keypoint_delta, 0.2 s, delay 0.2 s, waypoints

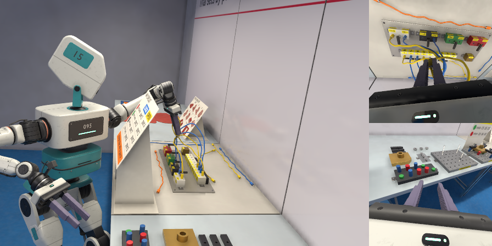R -281 634 987, 83 47 -31, -35 0 -94, 44. L 21 505 1715, 32 93 16, -44 0 90, 13. Base. Camera 752, 3 25 97, 99 -11 0

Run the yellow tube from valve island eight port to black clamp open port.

R500500500498501495501501503 L487566500541490470519490489 B501500500
